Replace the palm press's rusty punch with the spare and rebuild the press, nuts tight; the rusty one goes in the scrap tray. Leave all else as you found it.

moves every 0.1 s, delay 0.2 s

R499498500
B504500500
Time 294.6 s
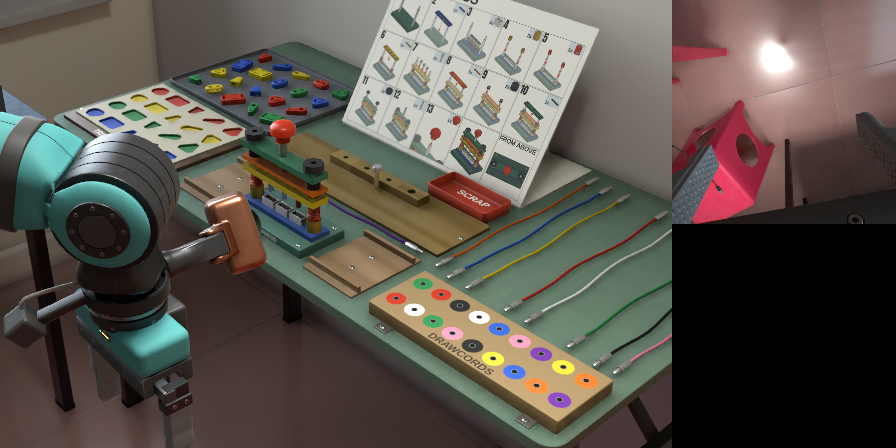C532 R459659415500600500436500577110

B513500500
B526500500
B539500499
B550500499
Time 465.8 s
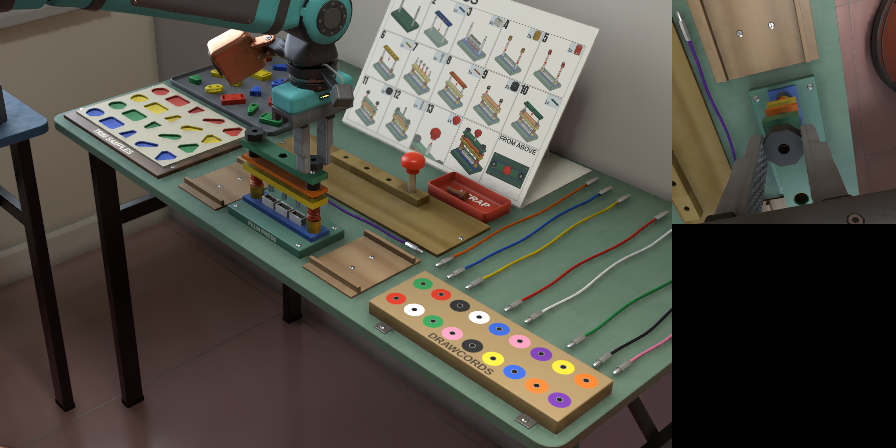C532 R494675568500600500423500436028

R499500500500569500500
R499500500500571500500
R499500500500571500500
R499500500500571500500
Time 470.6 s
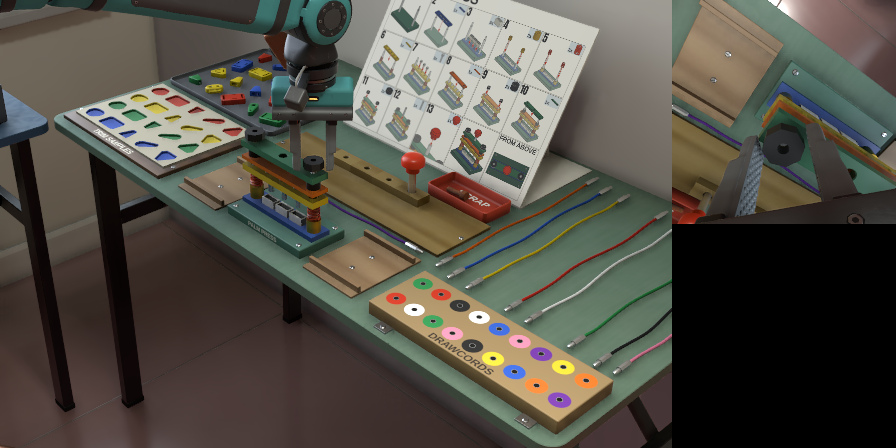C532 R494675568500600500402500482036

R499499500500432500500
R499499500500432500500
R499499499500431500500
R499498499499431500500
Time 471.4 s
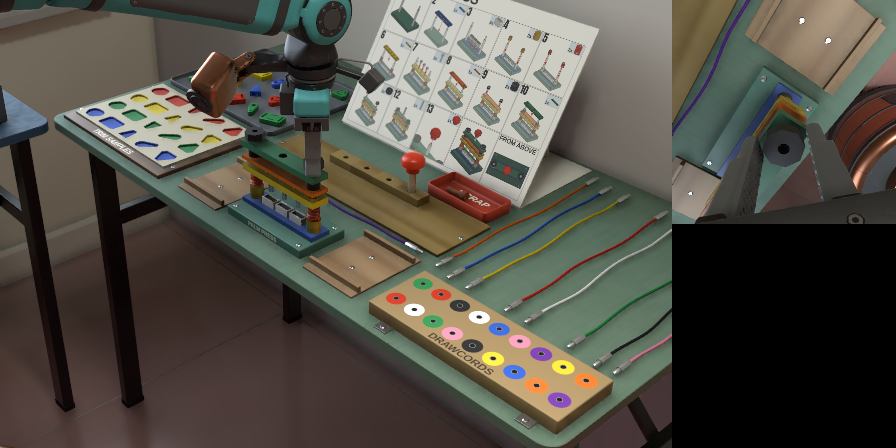C532 R494675568500600500513500401036

hold
R499498499500500500500
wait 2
R500499500
hold
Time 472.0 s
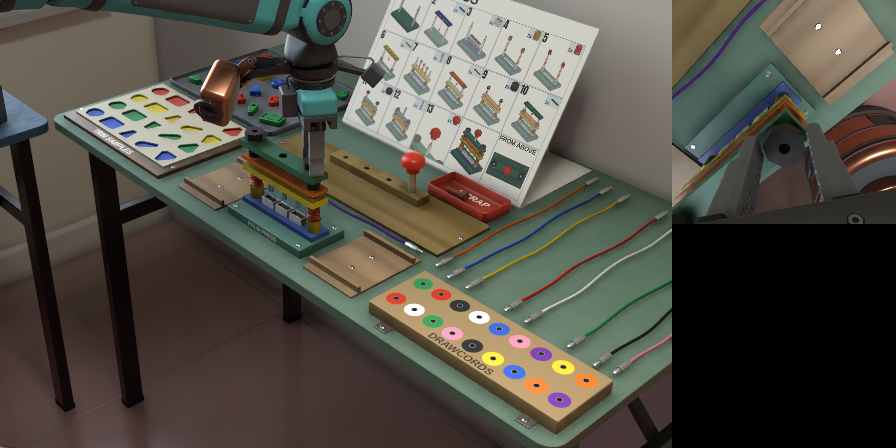C532 R494675568500600500521500402036

hold
hold
R499499500
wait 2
R500499500500500500479
hold
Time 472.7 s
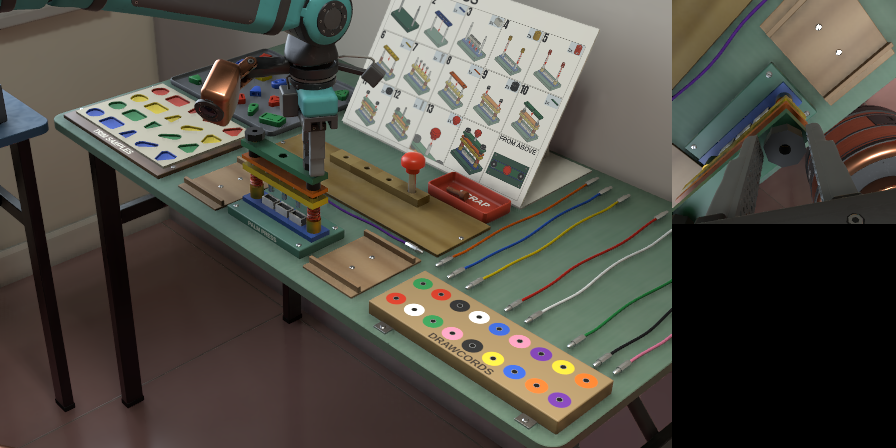C532 R494675568500600500521500402036

hold
R499499499
hold
hold
hold
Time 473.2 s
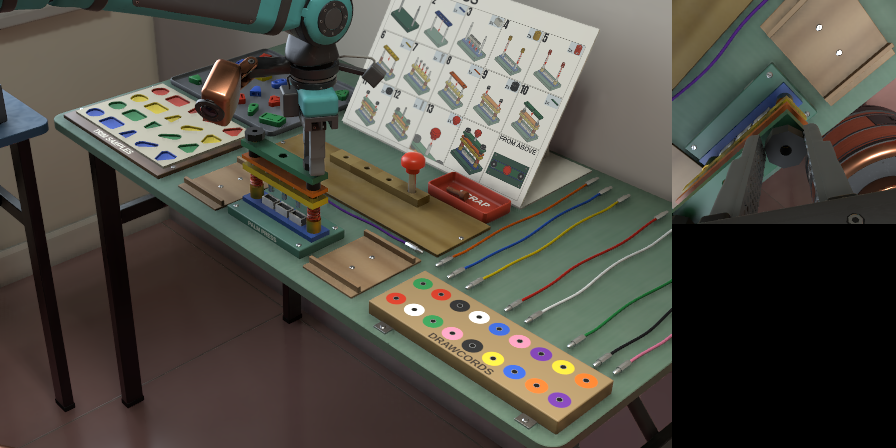C532 R494675568500600500521500402028

hold
R499499500500512500500
R499499500500532500500
R499499500501552500500
R499499500501564500500
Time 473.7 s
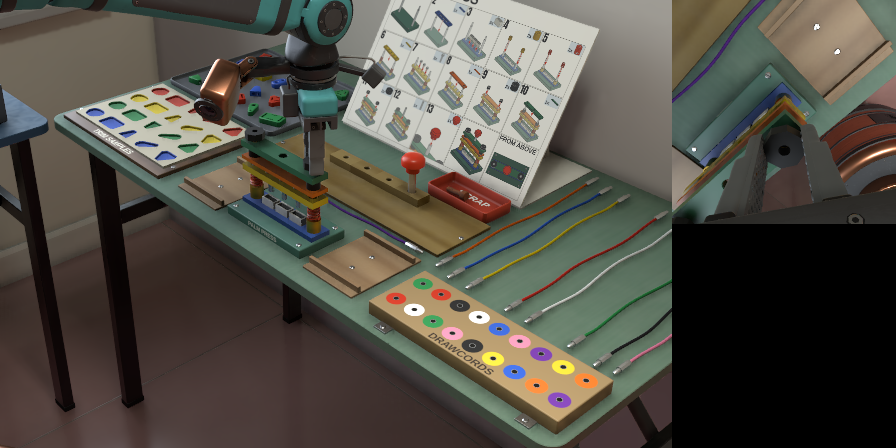C532 R494675568500600499509499400028

R499499500501568500500
R499499501501568500500
R499499501501568499500
R499499501501568499500
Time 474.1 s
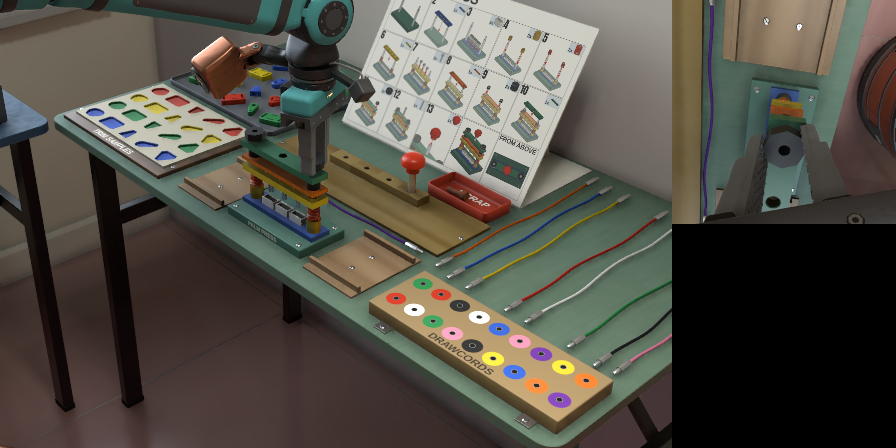C532 R494675568499600499440499420028

R499499501500569499500
R499499501500569499500
R500499501500569499500
R500499501500568499500
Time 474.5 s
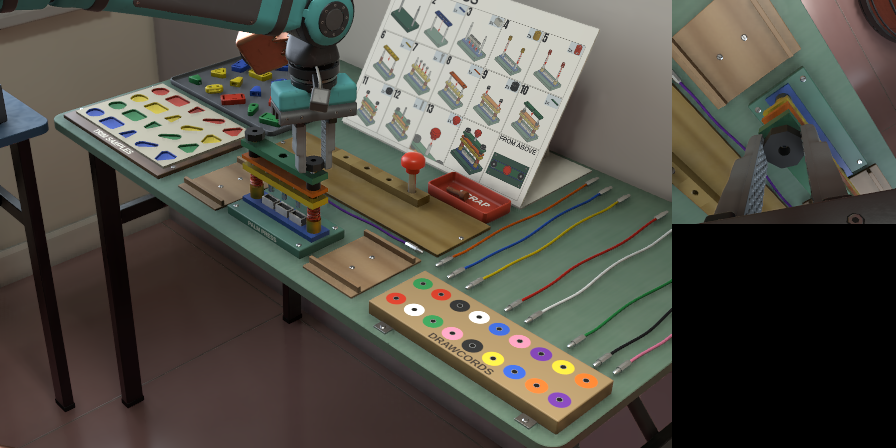C532 R494675567499600499401499486028

R500499501500568499500
R500499501500568498500
R500499501500569498500
R500499501500569498500
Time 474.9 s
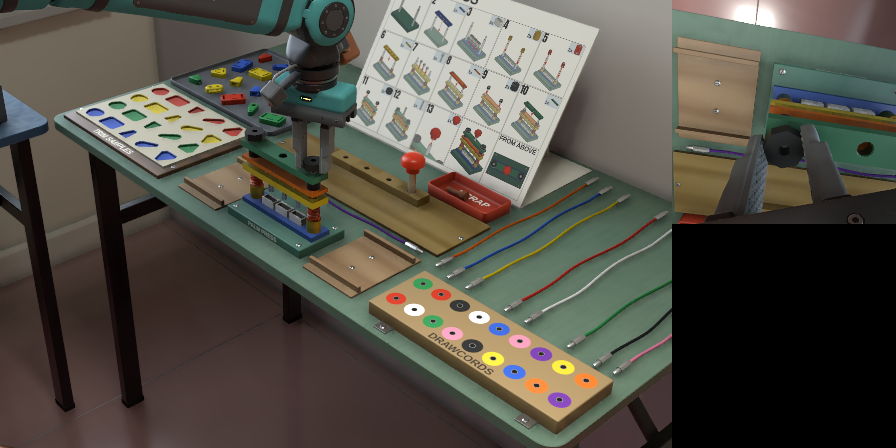C532 R493675568499600500420499560028

R500499501499568499500
R500499501499568499500
R501499501499568499500
R501499501499569499500
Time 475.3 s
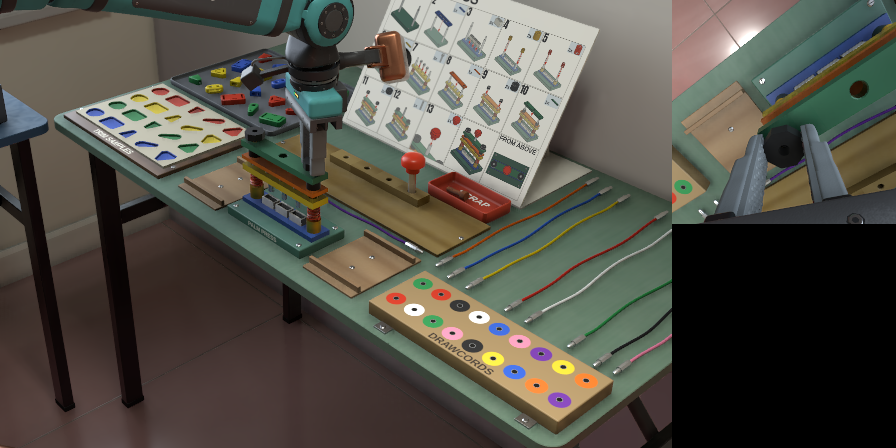C532 R493675568499600501485499599028

R501499500499568499500
R501499500499568499500
R500499500499568500500
R500499500499569500500
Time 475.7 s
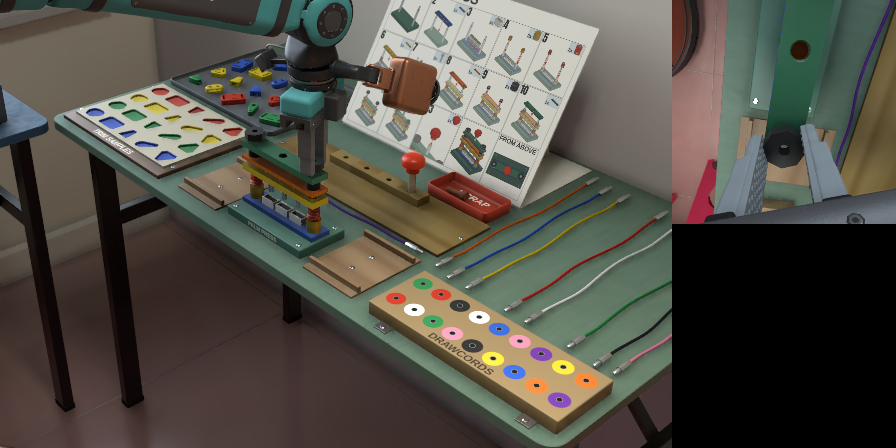C532 R493675568500600501559500581028

R500499500499569500500
R500499500499569500500
R500499500499568500500
R500499500499568500500
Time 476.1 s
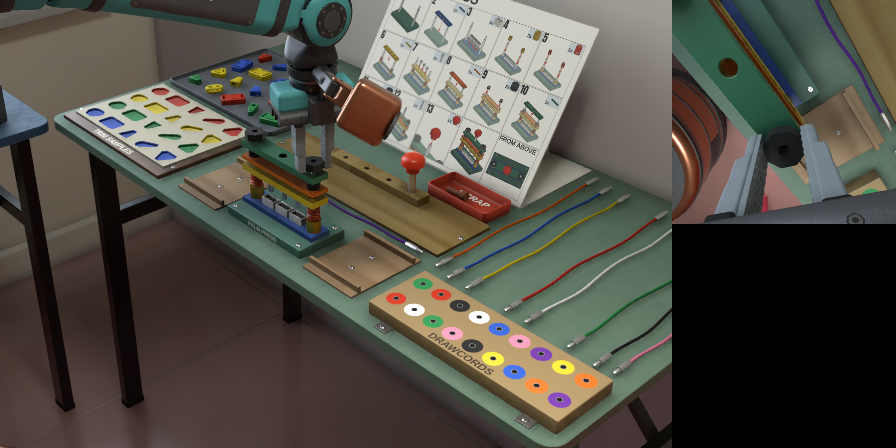C532 R494675568500600501599500515028

R500499500500557500500
R500499500500539501500
R499499500500519501510
R499499500500507500508
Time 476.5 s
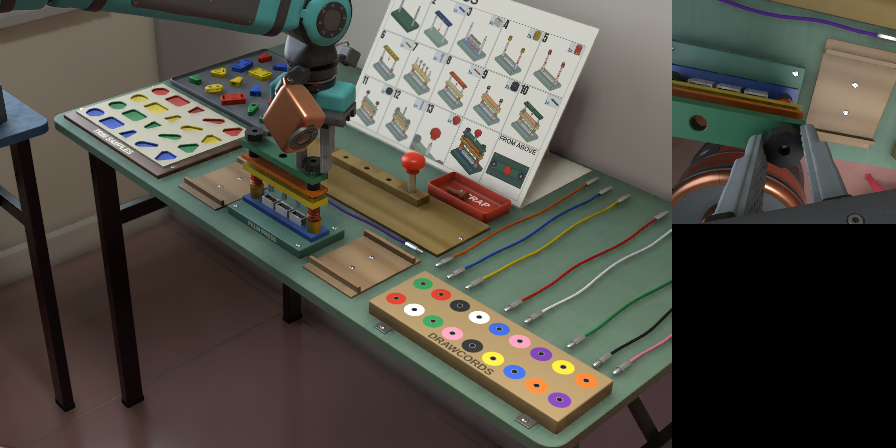C532 R494675568500600500587500450028

hold
R499499499500500500500
R499499499500488500500
R500499499500467500500
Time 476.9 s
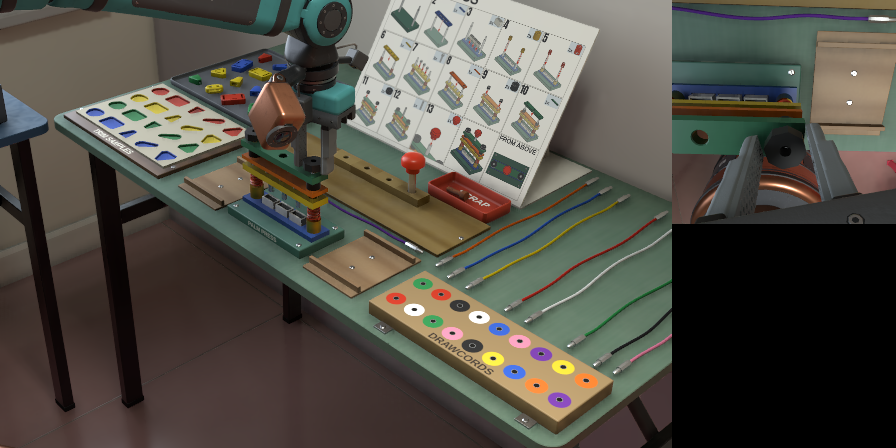C532 R494675568500600500583500445036

R500499499500446500500
R500499499500434500500
R499499500500431500500
R499498500500430500500
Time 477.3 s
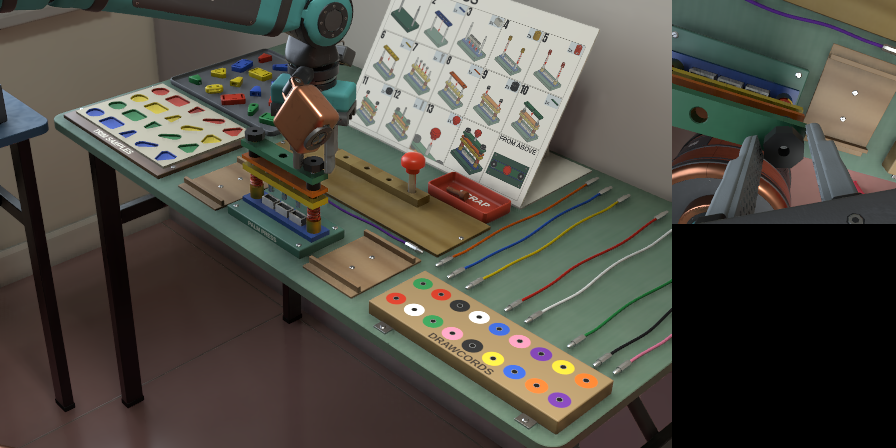C532 R494675568500600500599500490036

R499498500500430500500
R499498499500430500500
R499499499500430500500
R499499499501430499500
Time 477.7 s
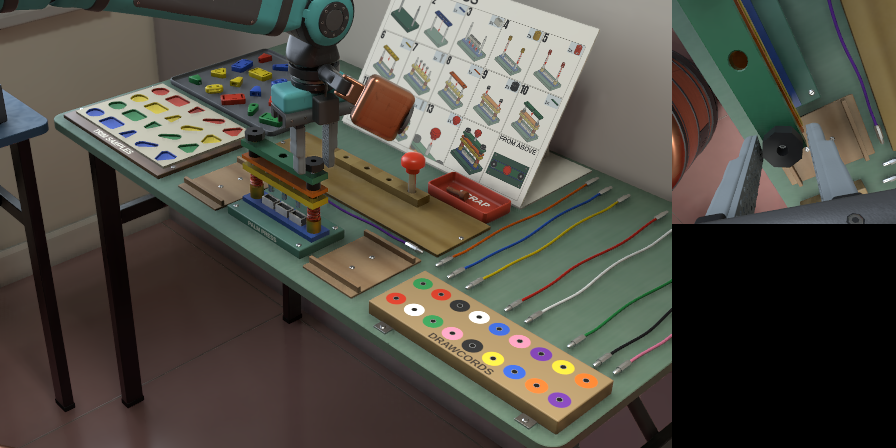C532 R494675568499600500577501564036

R499499500501430500500
R499499500501430500500
R499499500500430500500
R500499499500430500500
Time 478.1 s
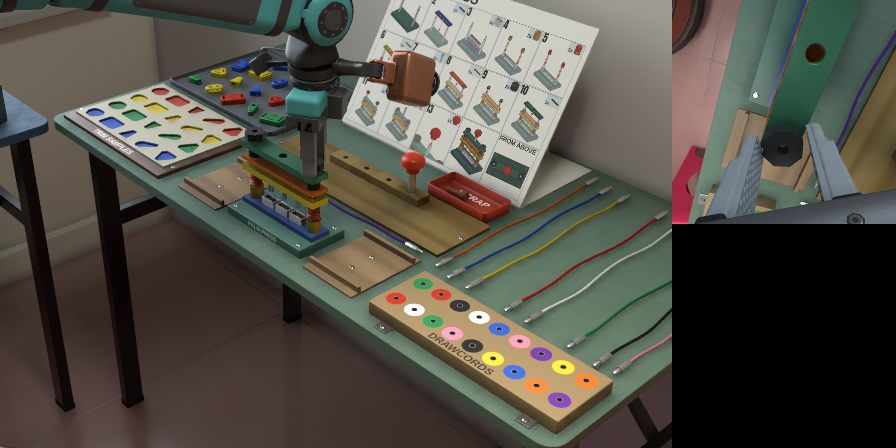C532 R494675568499600500507501600036

R500499499501431500500
R500499499501431500500
R499499500501431500500
R499498500500430500500
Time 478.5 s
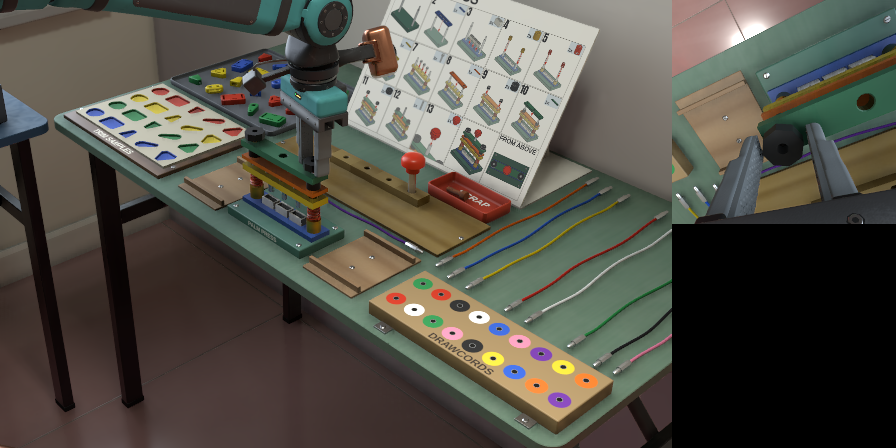C532 R494675568500600500434500575036

R499498500500430501500
R499499499500430501500
R499499499500430501500
R499499499500430500500
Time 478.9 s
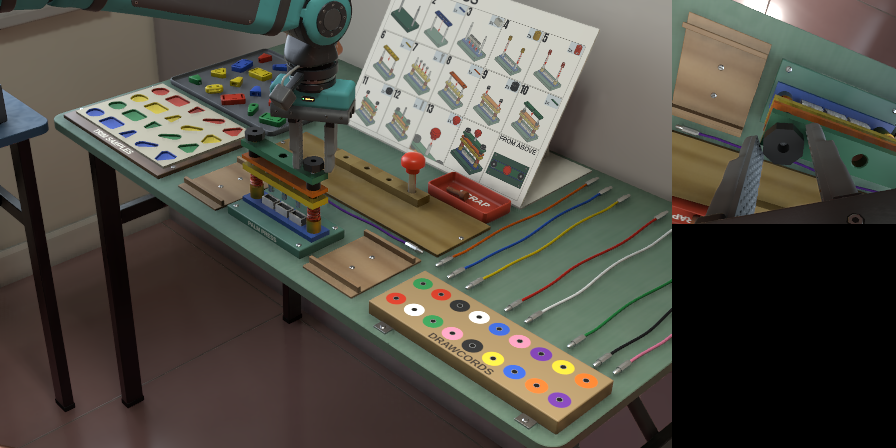C532 R494675568500600500400500505036

R499498500500430500500
R500499500500430501500
R500499500500430501500
R500499499499430501500
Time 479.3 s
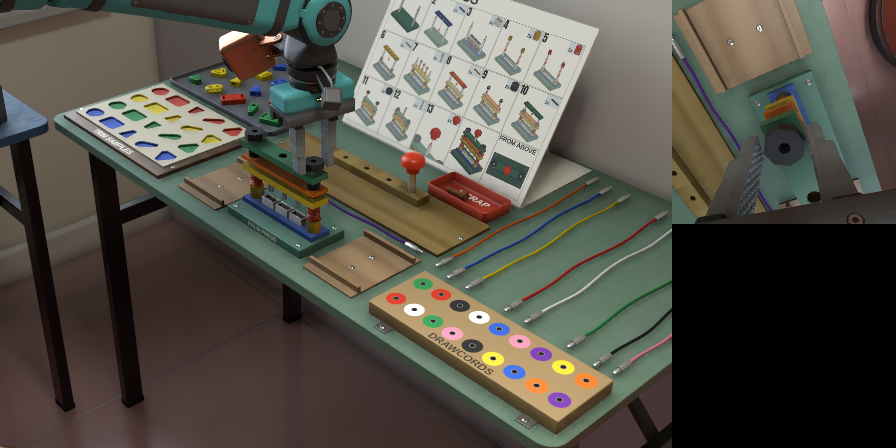C532 R494675568500600500427500432036

R499499499500430500500
R499499499499430500500
R499499500500442500500
R499499500499464500500
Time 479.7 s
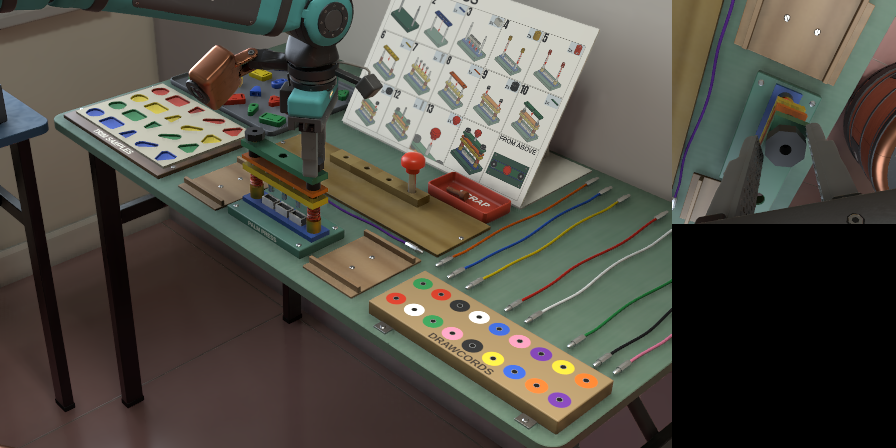C532 R494675568500600500499500400036

hold
hold
hold
R500499499500500500500
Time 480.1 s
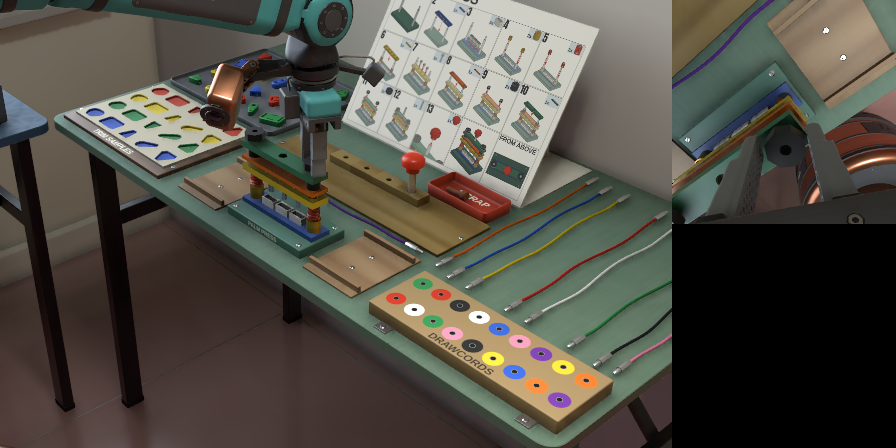C532 R494675568500600500530500405036

hold
hold
R499498500500500500479
hold
hold
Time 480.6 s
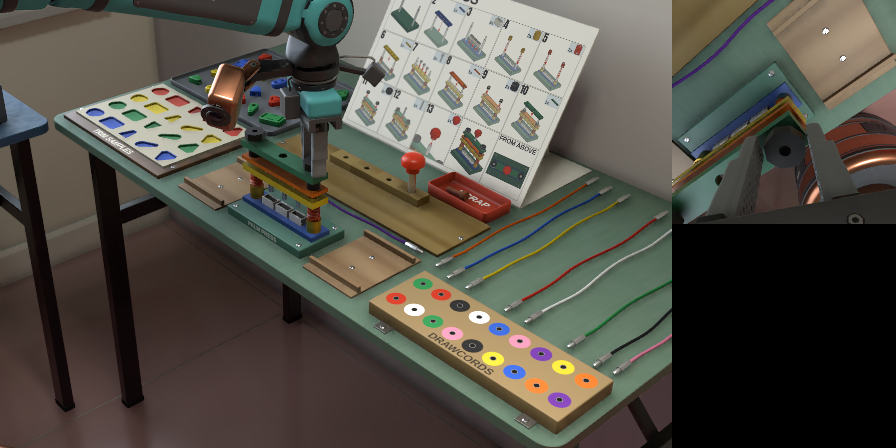C532 R494675568500600500530500405036

hold
R499498500500504500500
R499498500500522500500
R499499500500544499500
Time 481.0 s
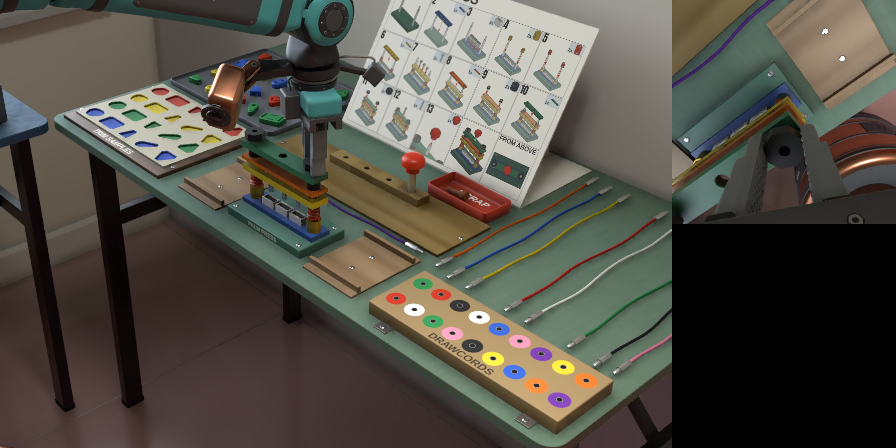C532 R494675568500600499530500404028

R499499500500561499500
R499499500500568499500
R499499500500569499500
R499499501500570499500
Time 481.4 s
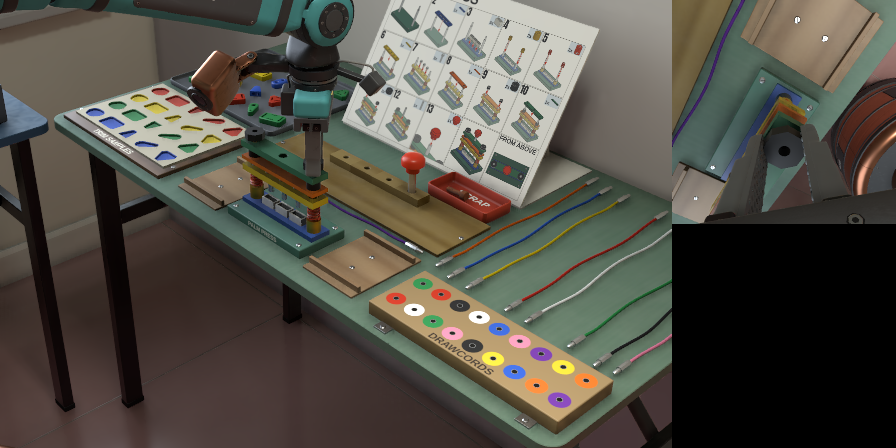C532 R494675568499600500474499404028

R499499501500570499500
R499499501500570499500
R499499501500570499500
R499499501500570499500
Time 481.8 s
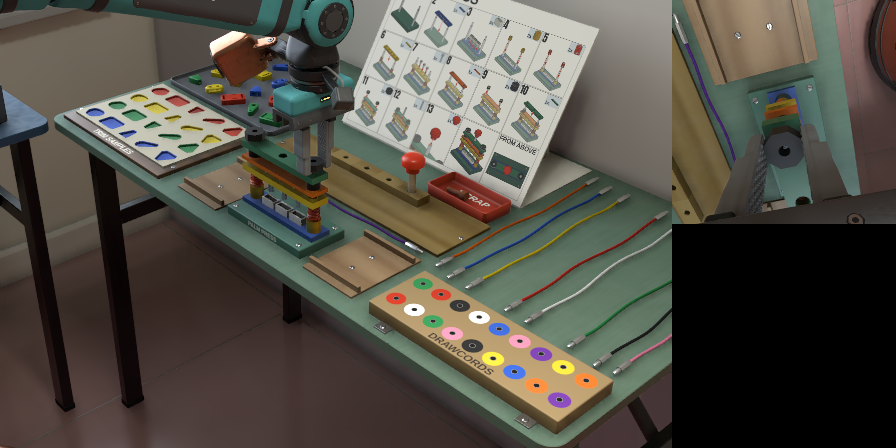C532 R494675567499600500413499451028

R499499501500571499500
R500499501500570499500
R500499502500570499500
R500499501500570499500
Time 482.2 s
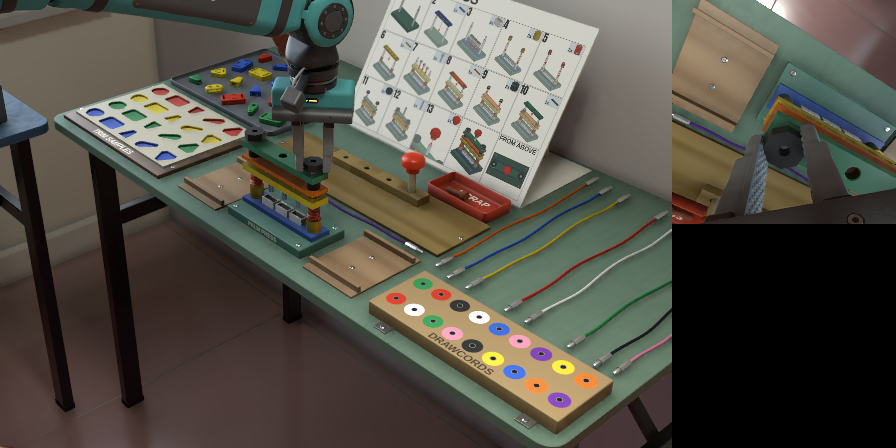C532 R494675567499600500404499528028

R500499501500570499500
R500499501500571499500
R500499501500570499500
R501499501499570499500
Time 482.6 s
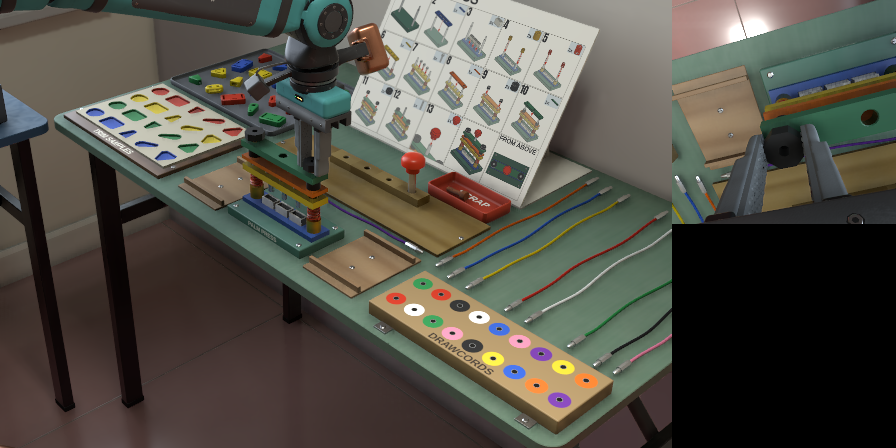C532 R493676568499600500453499588028

R501499501499570499500
R501499501499570499500
R501499500499571500500
R501499500499570500500
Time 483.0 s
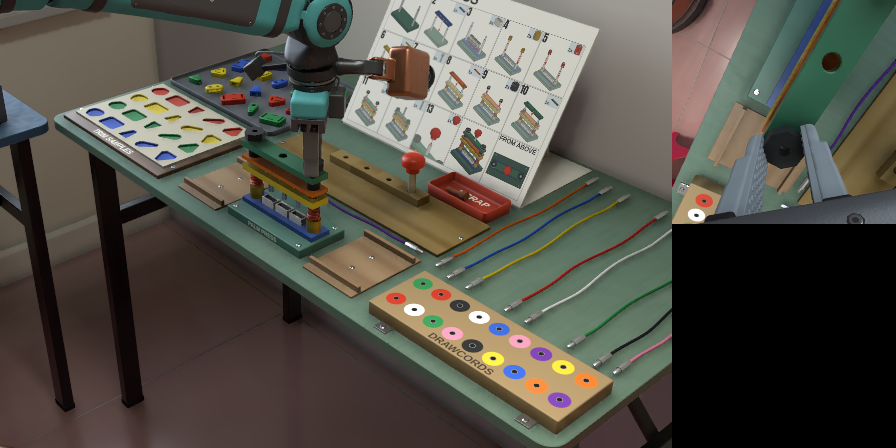C532 R493676568499600500530500595028

R501499500499570500500
R500499500499570500500
R500499500499570500500
R500499500499571500500
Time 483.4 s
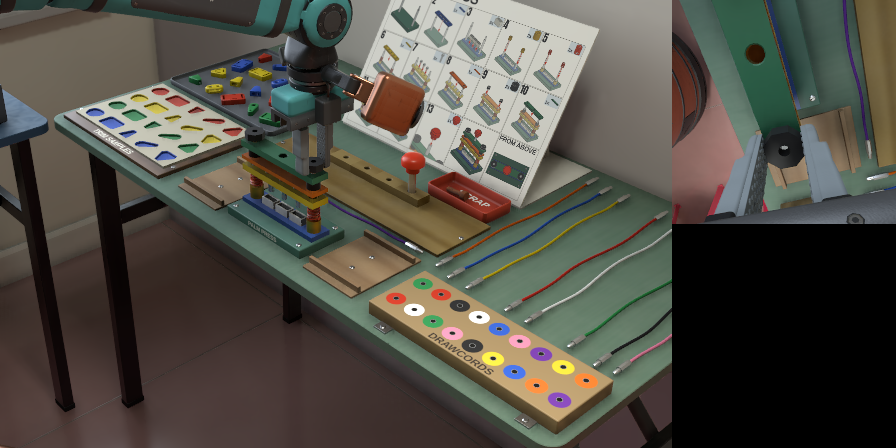C532 R494676568500600500589500546028

R500499499499570500500
R500499499500567500500
R500499499500550500500
R499498499500530500510
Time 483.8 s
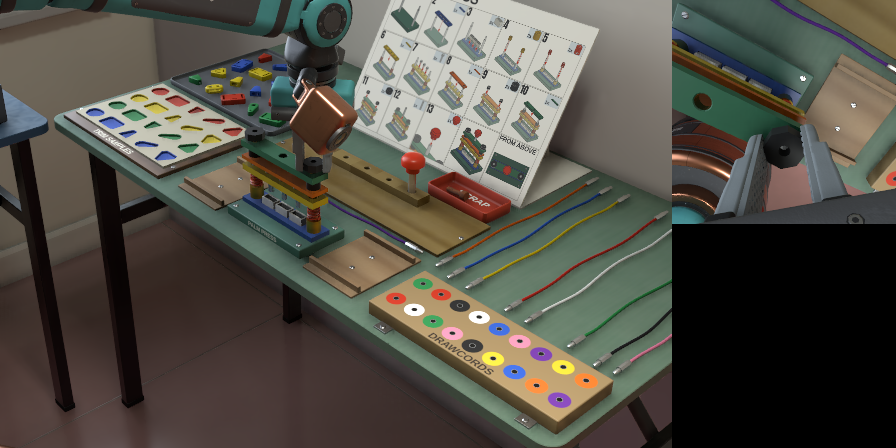C532 R494676568500600500595500469028

R499498500500512500508
hold
R499499500
R500499499500496500500
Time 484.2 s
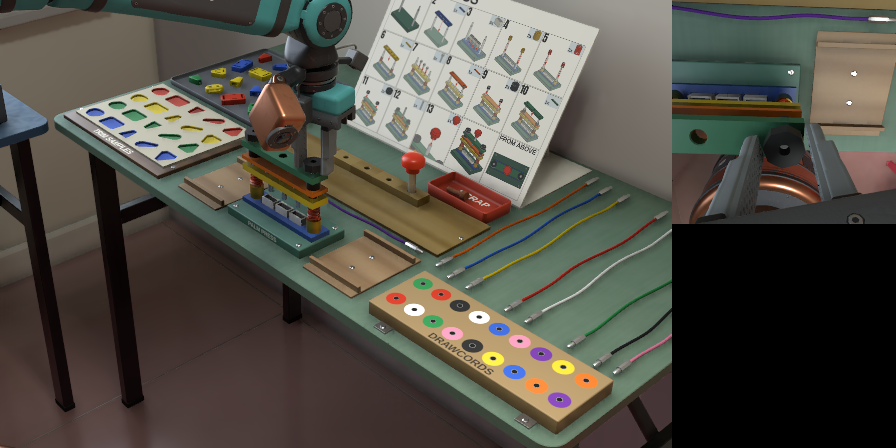C532 R494675568500600500583500445036

R499499499500476500500
R499499499500454500500
R499499500500436500500
R499499500500429500500
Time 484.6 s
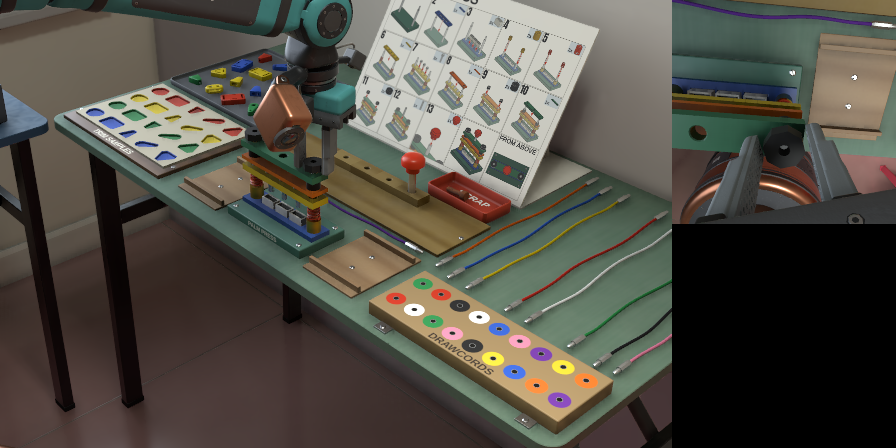C532 R494676568500600500593500463036

R500499500500427500500
R499499499500427500500
R499499499500427500500
R499499499500427499500
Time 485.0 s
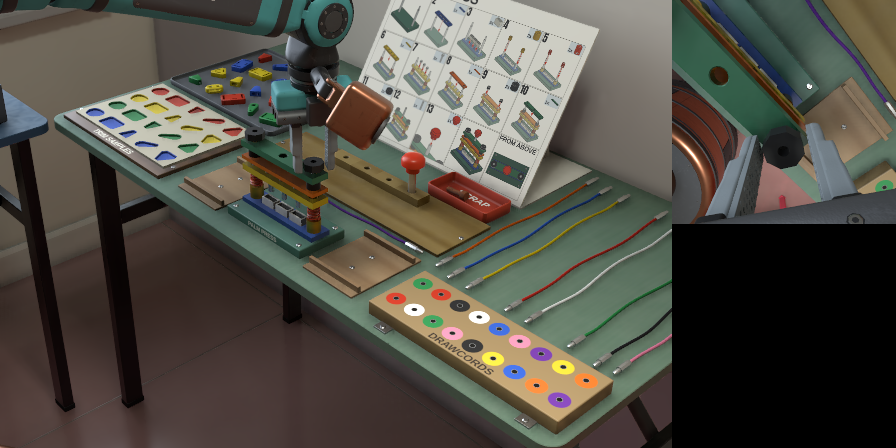C532 R494676568499600500590501543036

R499498500500427499500
R500498500500427499500
R499498500500427500500
R500499499501427500500
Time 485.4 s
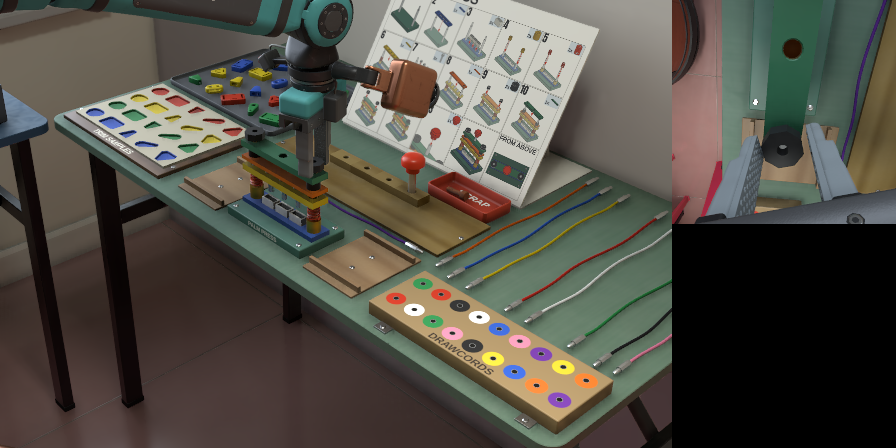C532 R494675568500600499529501596036

R499499499501427501500
R499499499501427500500
R499499499500427500500
R499499500500427500500
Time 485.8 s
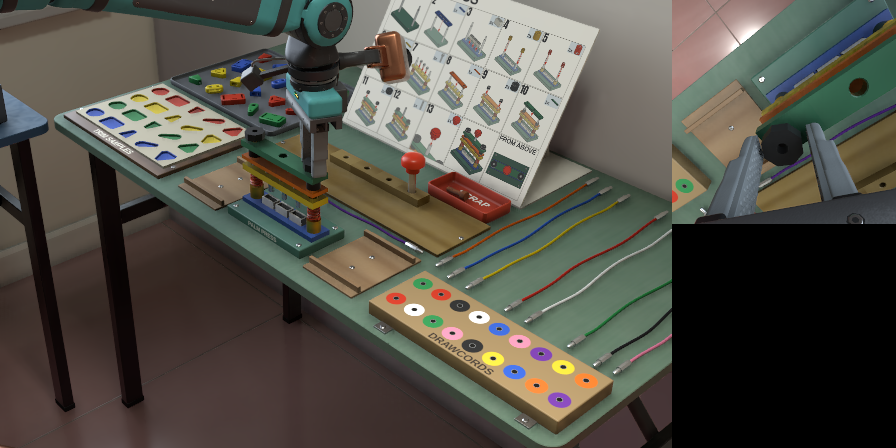C532 R494675568500600500449500586036

R500499500500427501500
R500499500500427501500
R500499499500427501500
R499499499500427501500
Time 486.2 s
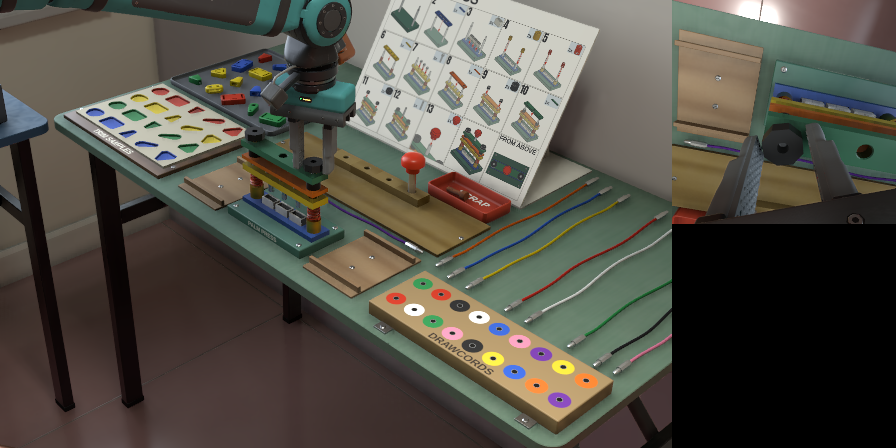C532 R494676568500600499402500519036

R499498499500427501500
R499499500500427501500
R499499500500427500500
R499499500500427500500
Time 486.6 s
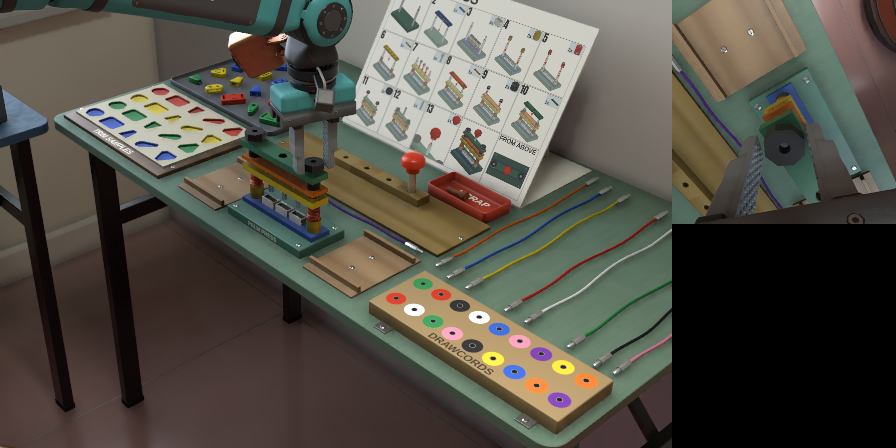C532 R494675568500600500420500440036

R499499499500427500500
R500498499500430501500
R500499499499450501500
R500499500499472500500
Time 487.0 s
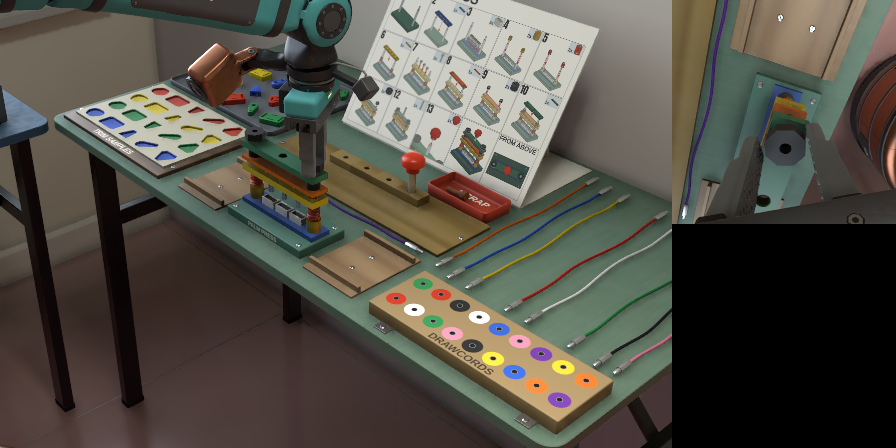C532 R494676568500600500490500400036

R499499500
hold
hold
hold
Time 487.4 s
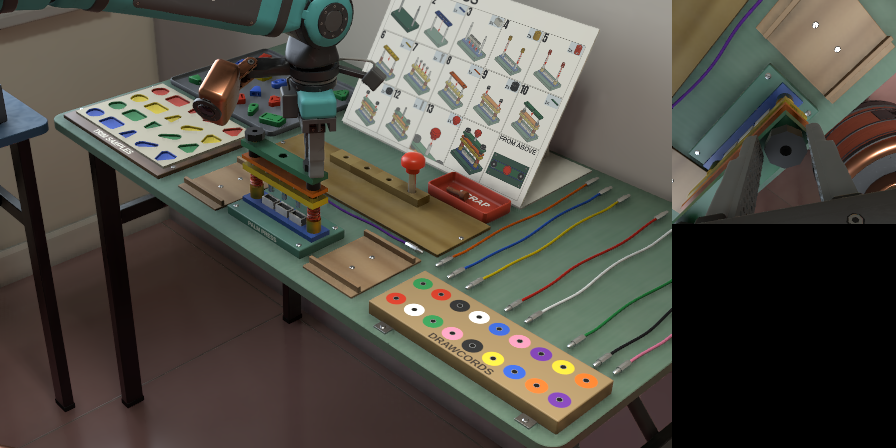C532 R494675568500600500515500401036

hold
hold
R499498499
hold
hold
R499499499500500500479
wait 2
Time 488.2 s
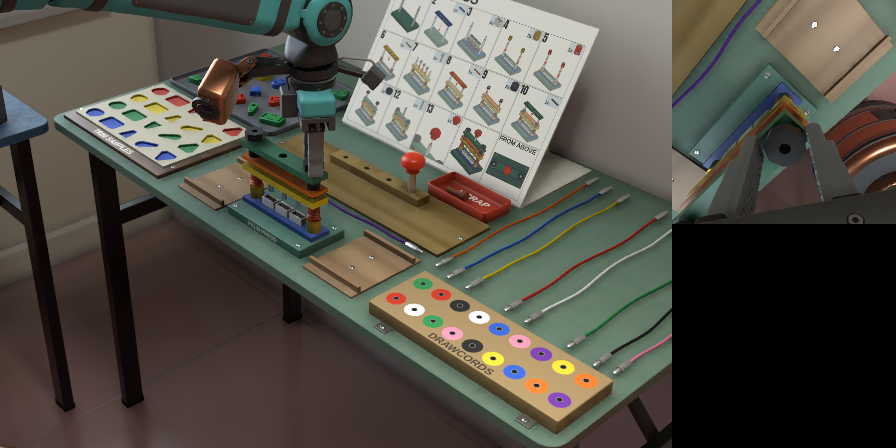C532 R494675568500600499515499401029

hold
R499499500500513500500
R499499500500535500500
R499499500500556500500
R499499500501568500500
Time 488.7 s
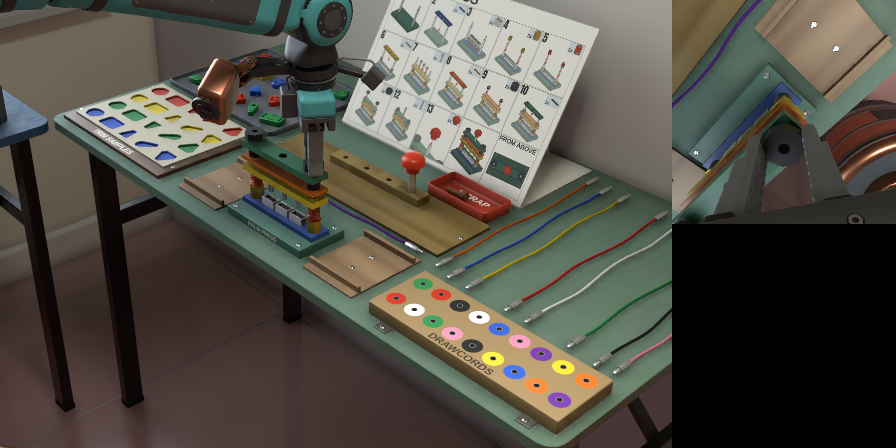C532 R494675568500600499509499400028

R499499500501571500500
R499499500501572500500
R499499500501573499500
R499499500500573499500
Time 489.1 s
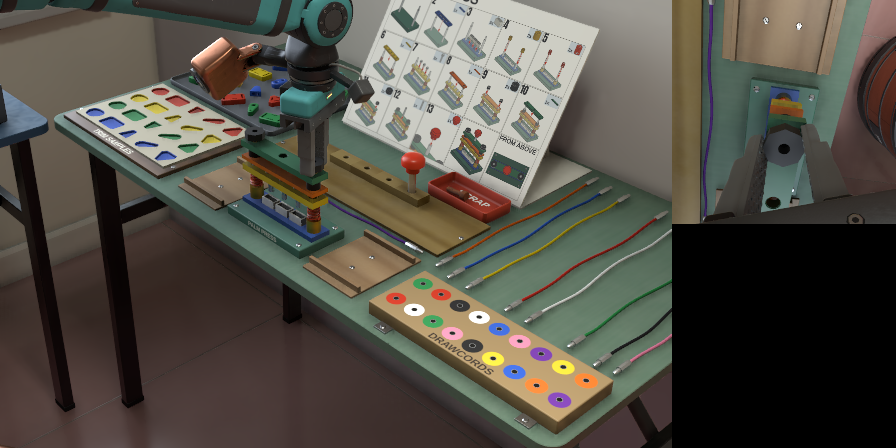C532 R494675568500600499439499421028

R499499500500573499500
R499499500500573499500
R499499500501573499500
R499499500501573499500
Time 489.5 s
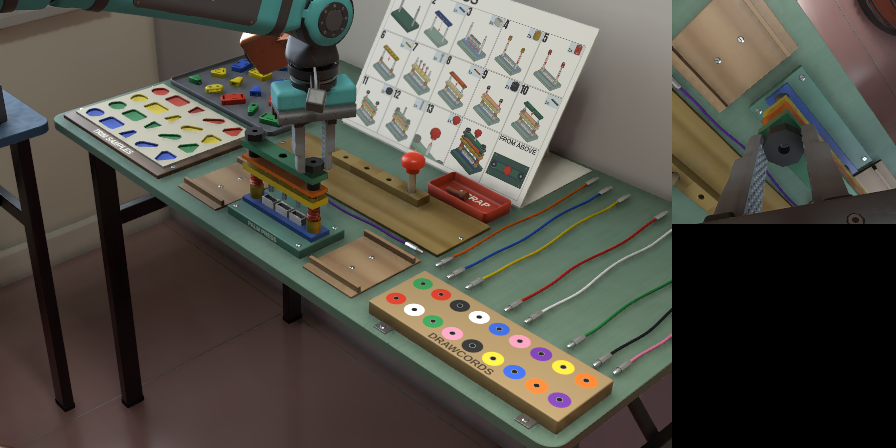C532 R494675568499600499400499492028

R499499500500573499500
R499499500500572499500
R499499500500572499500
R499499500499572499500
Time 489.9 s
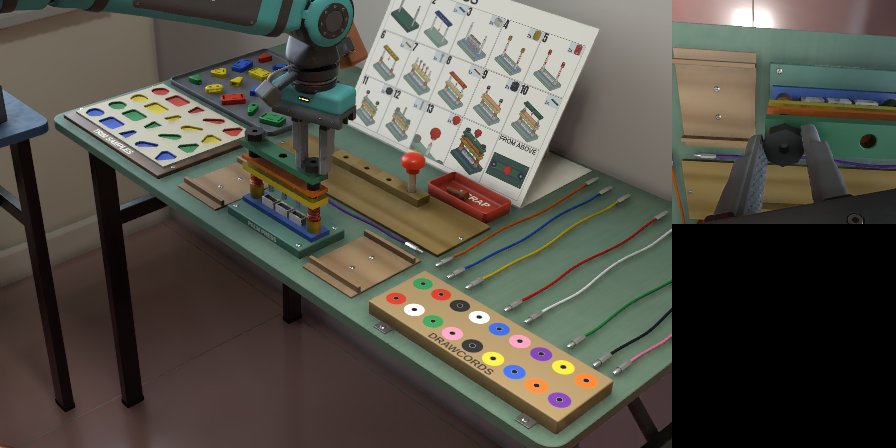C532 R494675568499600500427499569028

R499499500499573499500
R499499500499573499500
R499499500499573500500
R499499500499573500500
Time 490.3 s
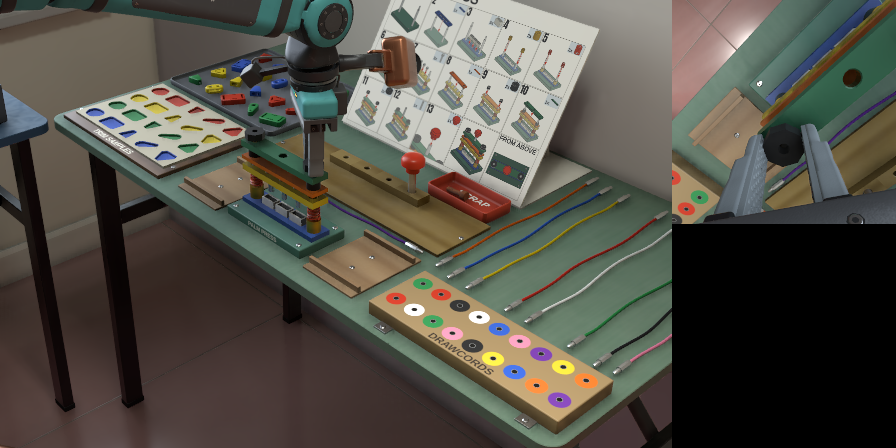C532 R494675568500600500502500600028

R499499500499573500500
R499499500499573500500
R499499500499573500500
R499499500500573500500
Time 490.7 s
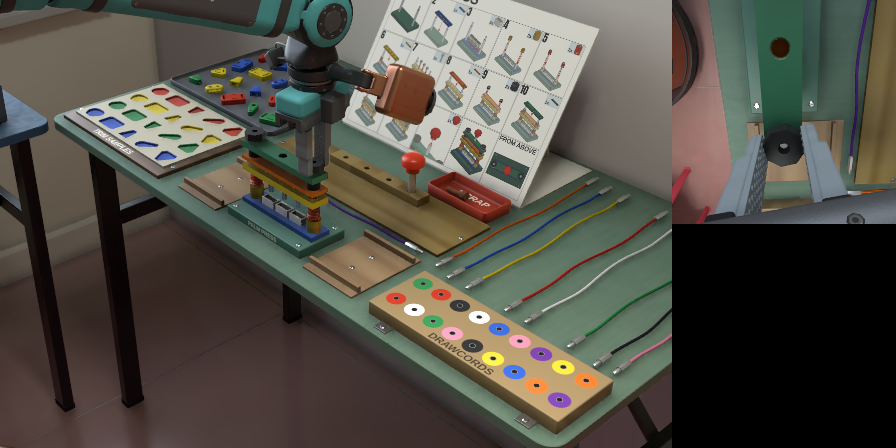C532 R494676568500600500575500566028

R499499500500573500500
R499499500500572500500
R499499500500561500500
R499499500500541500500
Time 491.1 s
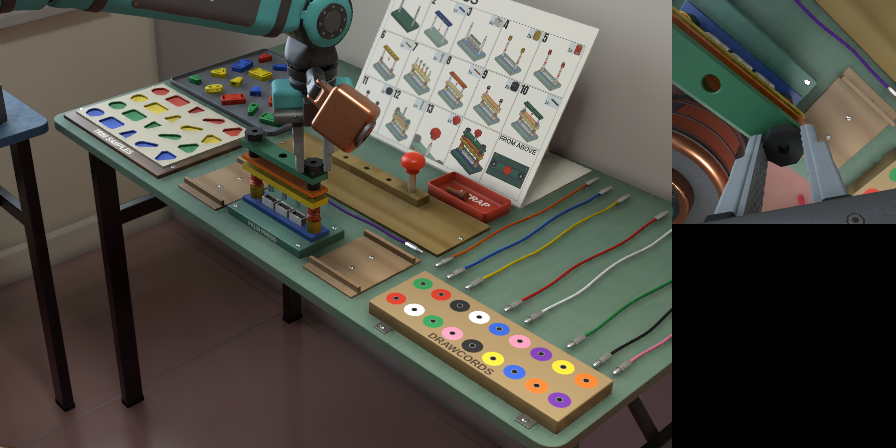C532 R494676568500600500599500489028

R499499500500520500510
R499499500500507500508
hold
R499499499
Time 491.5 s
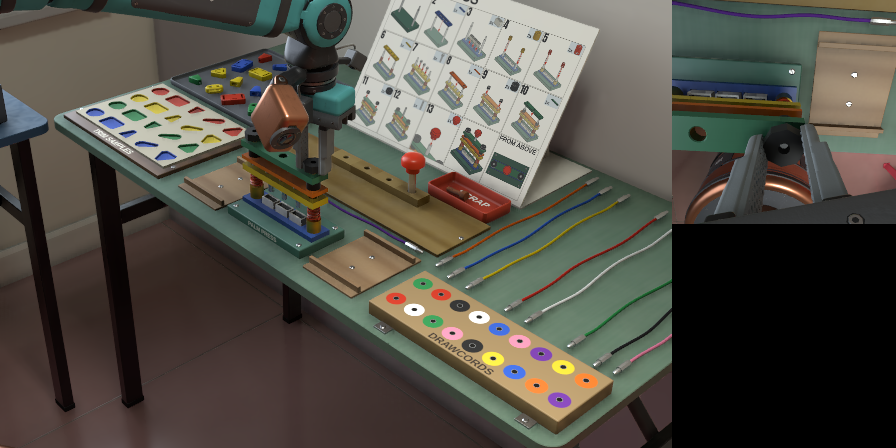C532 R494676568500600500584500445038

R499499499500488500500
R499499499500466500500
R499499499500445500500
R499499499500433500500
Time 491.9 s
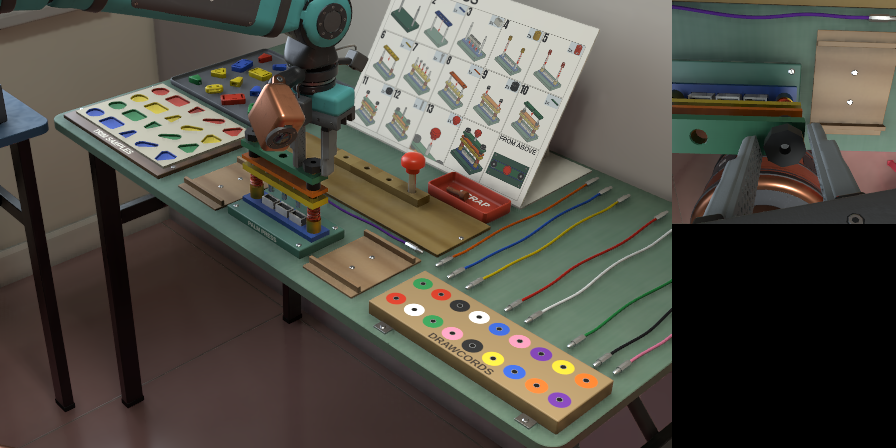C532 R494676568500600500586500450037

R499499500500430500500
R499499500500429500500
R500499500500429500500
R500498499500429499500
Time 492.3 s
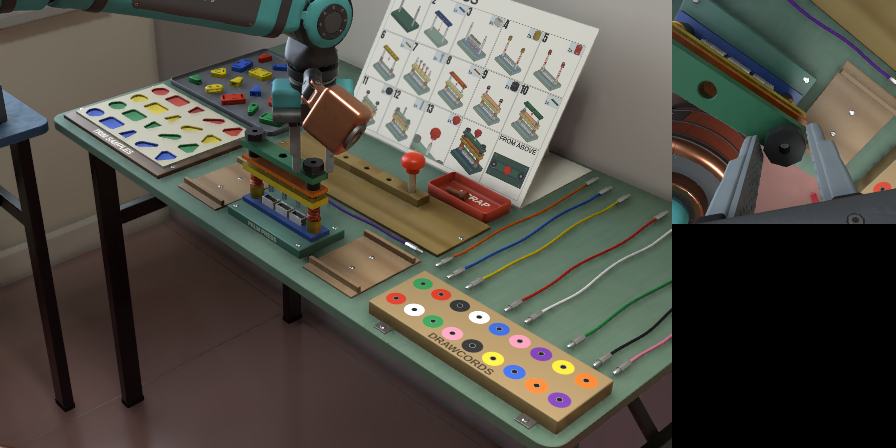C532 R493676568499600500598501520036

R500498499500429499500
R499498499500429499500
R499499500500429500500
R499499500501429500500
